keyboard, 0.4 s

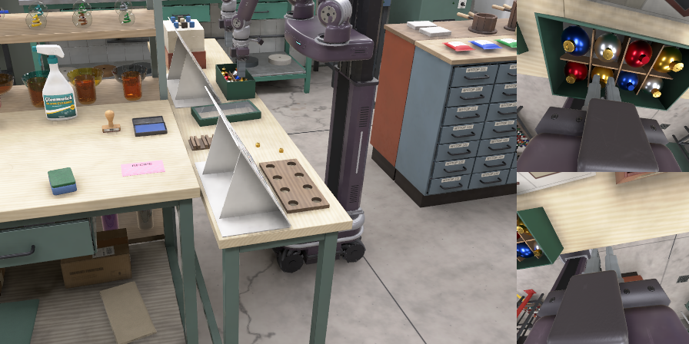R -123 709 2479, 0 100 1, -27 -1 96, 13. L -56 759 2204, 0 100 -1, -26 1 97, 13. Base. Camera 841, 1 49 87, 100 -2 0

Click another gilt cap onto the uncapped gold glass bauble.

L> a1 r9
